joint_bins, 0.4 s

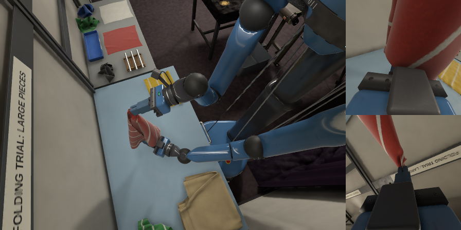R joints -19 19 135 -34 -89 -147, 586 -175 1324, 89 -29 -34, 39 87 29, 3. L joints -28 20 55 102 -27 -108, 616 -175 985, 58 -80 -14, -81 -59 0, 15. Torso joints 797. Base. Camera 579 112 1826, -17 -37 -91, -86 50 -4

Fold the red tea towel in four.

128 128 128 128 128 128 7 125 135 121 127 139 131 41 128 128 128 128
